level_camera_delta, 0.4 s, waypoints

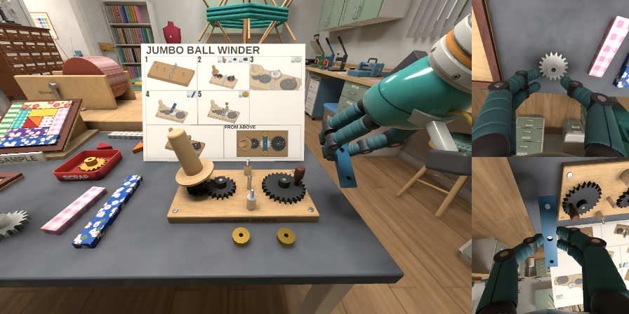R 173 135 239, -9 82 56, -100 -9 -3, 17, tips 0 -18 146, 12 16 147, -12 16 146. L -387 195 167, -1 100 0, 100 1 2, 31, tips 0 25 146, 12 -23 147, -12 -24 147. Base. Head 0 32. Camera 252, 0 53 85, 100 0 0

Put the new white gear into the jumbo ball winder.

R500500500500500500485t500513496i500488495m500492497 L506525509500500500491t500495500i500504500m500504500 B500500500
